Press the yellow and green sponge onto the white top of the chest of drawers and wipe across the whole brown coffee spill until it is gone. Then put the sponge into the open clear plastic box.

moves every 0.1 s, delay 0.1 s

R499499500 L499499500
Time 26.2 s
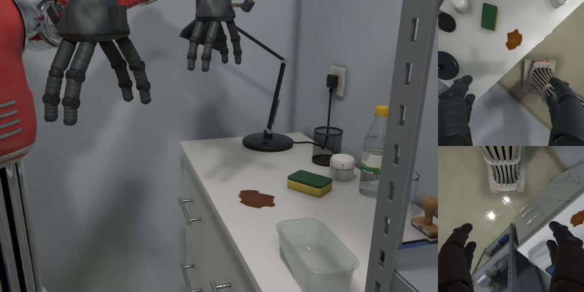C518 R455532395500600500551500586126t518426647i518574647m482574647r482426647e409486328 L495528489500600500449500414126t518574647i518426647m482426647r482574647e448482554

R499498500
R499495500e502505500 Le500499501
R500491501e503506501 Le501498501
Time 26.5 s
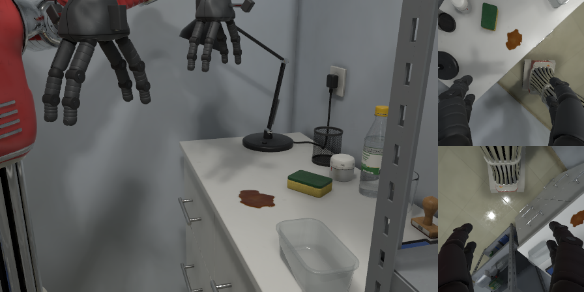C518 R455532395500600500551500586126t518426647i518574647m482574647r482426647e409486328 L495528488500600500449500414126t518574647i518426647m482426647r482574647e448482554

R500489501e503503502 L500500501e501496502
R499486500e502498502 Le501495502
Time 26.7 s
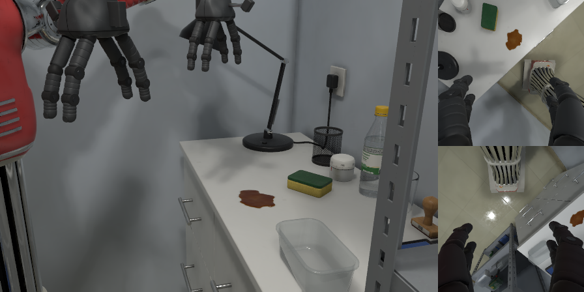C518 R455530395500600500551500586126t518426647i518574647m482574647r482426647e410487329 L495528488500600500449500414126t518574647i518426647m482426647r482574647e448481554

R499483501e501494502 Le501494502
R499481501e501493502 Le501494502
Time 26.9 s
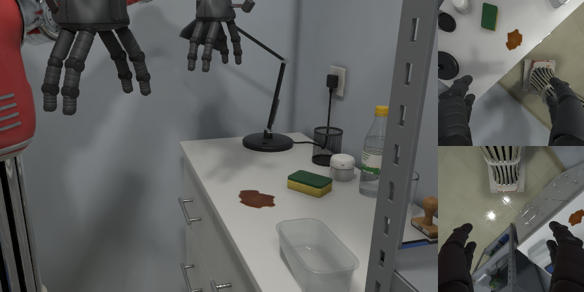C518 R455527395500600500551500586126t518426647i518574647m482574647r482426647e411486329 L496528489500600500449500414126t518574647i518426647m482426647r482574647e448480555

R499479501e501491503 Le501493502
R499478500e501490502 Le501493502
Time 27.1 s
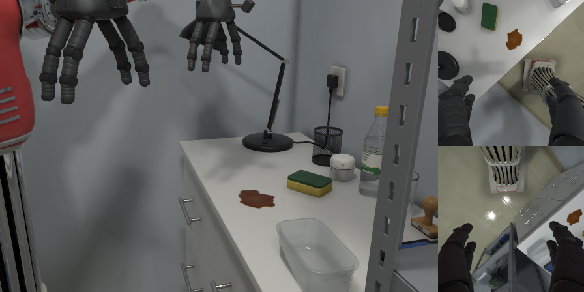C518 R455523395500600500551500586126t518426647i518574647m482574647r482426647e411485329 L495528489500600500449500414126t518574647i518426647m482426647r482574647e448479555

R499478500e501489502 Le502493502
R499479500e501488502 Le502492502
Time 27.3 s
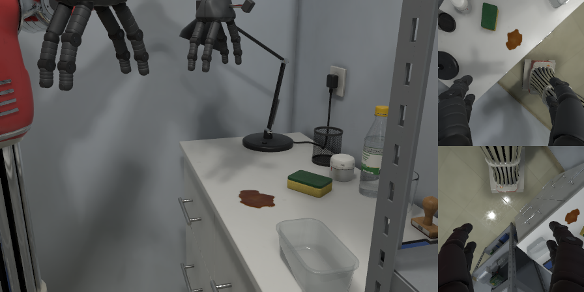C518 R455519395500600500551500586126t518426647i518574647m482574647r482426647e411483330 L496528489500600500449500414126t518574647i518426647m482426647r482574647e449477555

R500479500e501486502 Le501491502
R500478500e501486502 Le501491502
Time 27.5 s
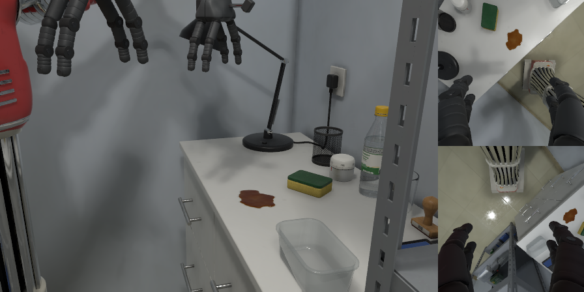C518 R455515395500600500551500586126t518426647i518574647m482574647r482426647e411480330 L495528489500600500449500414126t518574647i518426647m482426647r482574647e449475556

R499480500e501487502 Le501491502
R499482501e501487502 L499498500e501490501
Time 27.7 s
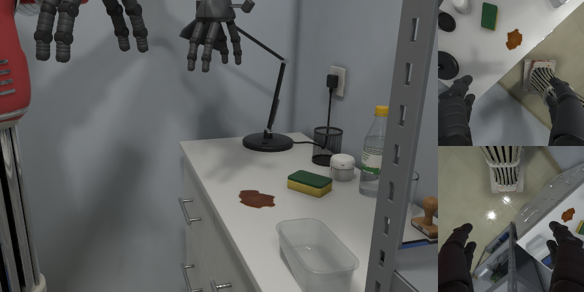C518 R455512395500600500551500586126t518426647i518574647m482574647r482426647e411477331 L495528489500600500449500414126t518574647i518426647m482426647r482574647e449473556

R499484501e501490502 L499498500e501492501
R499487500e501494502 Le500493501
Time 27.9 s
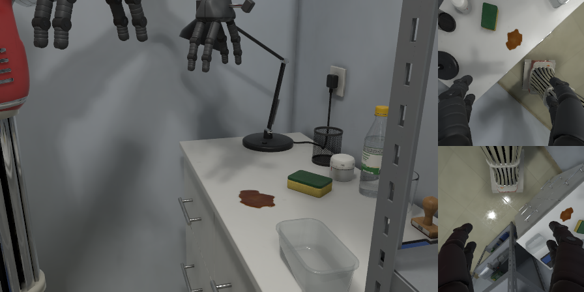C518 R455507395500600500551500586126t518426647i518574647m482574647r482426647e411474331 L495528489500600500449500414126t518574647i518426647m482426647r482574647e449471557

R500490500e501497502 Le500494500
R500494500e501501502 Le500497500
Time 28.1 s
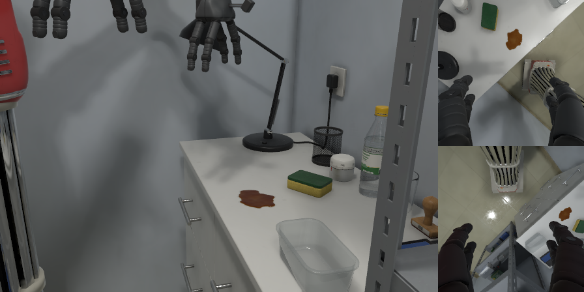C518 R455504395500600500551500586126t518426647i518574647m482574647r482426647e412473331 L495528489500600500449500414126t518574647i518426647m482426647r482574647e450470557

Re501503501
R499497501
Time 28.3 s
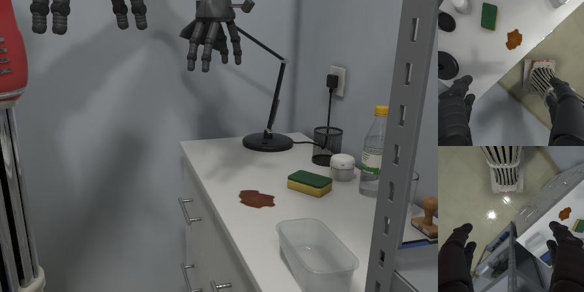C518 R455503395500600500551500586126t518426647i518574647m482574647r482426647e412473332 L495528489500600500449500414126t518574647i518426647m482426647r482574647e450469557

hold
hold
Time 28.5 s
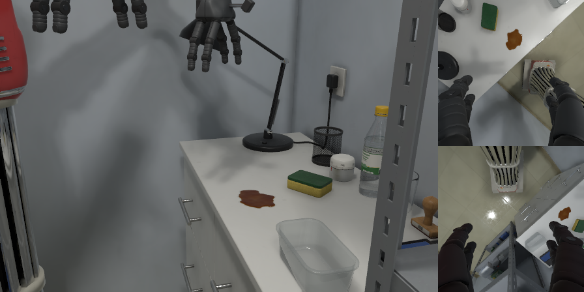C518 R455503395500600500551500586126t518426647i518574647m482574647r482426647e412473332 L495528489500600500449500414126t518574647i518426647m482426647r482574647e450469557

L500501500500499500500
R499499500 L501515500500492499500t500496500i500504500m500504500r500496500
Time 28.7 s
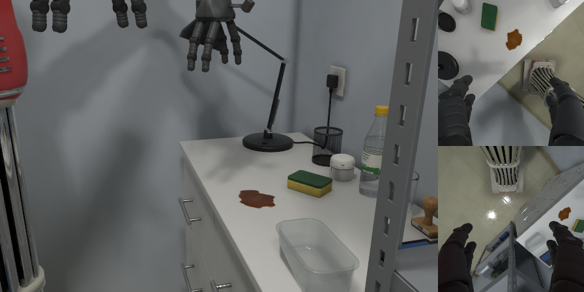C518 R455503395500600500551500586126t518426647i518574647m482574647r482426647e412473332 L495528489500600500449500414126t518574647i518426647m482426647r482574647e450469557

L503530501500485499500t500493500i500508500m500508500r500492500
L510535500499482499500t500490500i500510500m500510500r500490500
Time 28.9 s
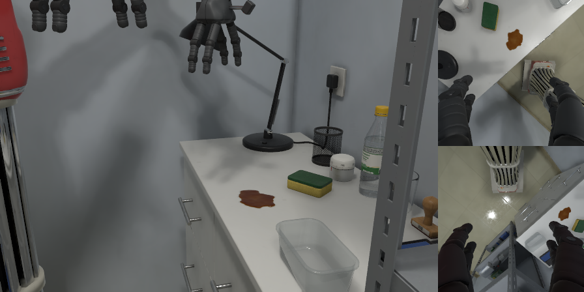C518 R455503395500600500551500586126t518426647i518574647m482574647r482426647e412473332 L496530489500600500453500412126t518573647i518427647m482427647r482573647e450470557

L517533500499482498500t500493501i500507502m500507502r500493502e507557494
L524532499499481498500t500502500i500499500m500499500r500501500e508556489
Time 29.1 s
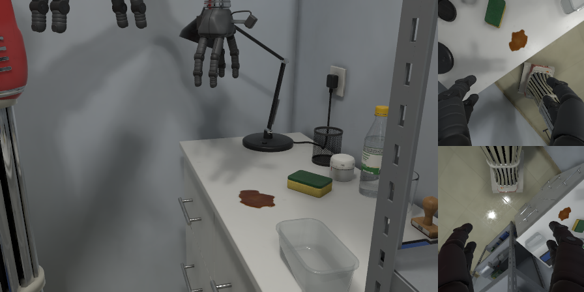C518 R455503395500600500551500586126t518426647i518574647m482574647r482426647e412473332 L496536489500600500462500408120t518568647i518432647m482432647r482568647e451477557

L529528499500481498500t500502500i500501500m500501500r500499500
L530526498500482498500t500499499i500502499m500502499r500498499
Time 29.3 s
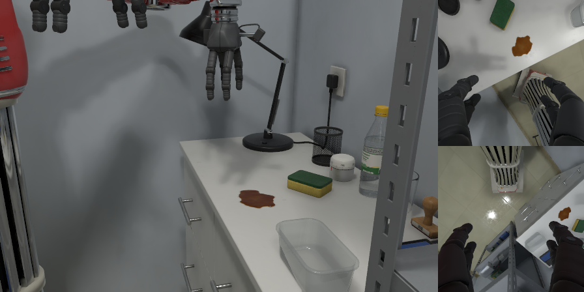C518 R455503396500600500551500586126t518426647i518574647m482574647r482426647e412473332 L503545489502600499478500402113t518565647i518436648m482436648r482564648e452489555

L533525499500481498500t500495499
L533523499500481498500t500492501i500510501m500510501r500490501
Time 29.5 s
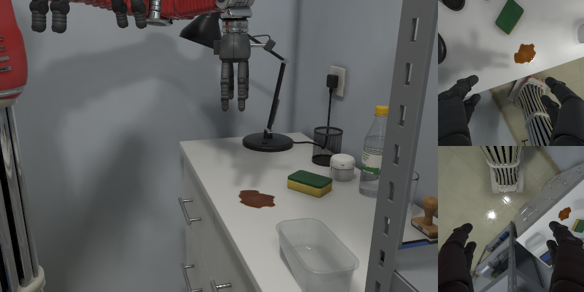C518 R455503395500600500551500586126t518426647i518574647m482574647r482426647e412473332 L509551488503600499491500400113t518566647i518437647m482437647r482563647e454499551

L534522499501481498500t500477502i500533501m500533501r500468501
L535521499501481498500t500500499i500499499m500499499r500501499
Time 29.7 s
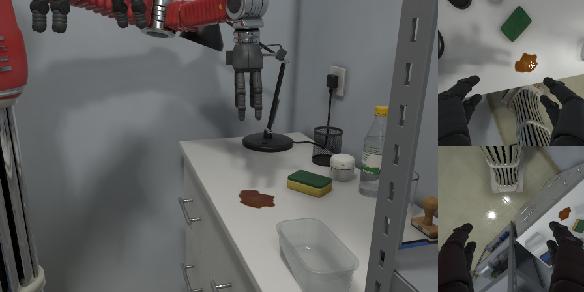C518 R455503395500600500551500586126t518426647i518574647m482574647r482426647e412473332 L516556488503600500505500400107t518562647i518439647m482439647r482561647e457506546

L535521499501481497500t500506498
L535521499500481497500t500512498i500482498m500482498r500517498
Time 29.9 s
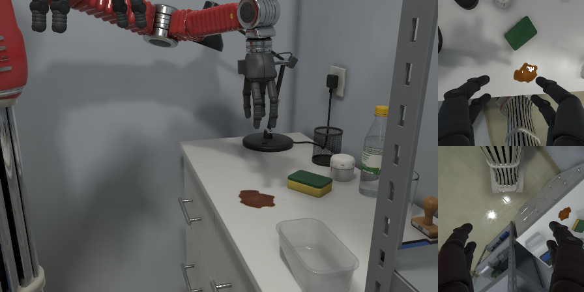C518 R455503395500600500551500586126t518426647i518574647m482574647r482426647e412473332 L523561487504600501518500402077t518550648i518456649m482456649r482544649e459511541

L535521500500481498500
L535522500501481498500
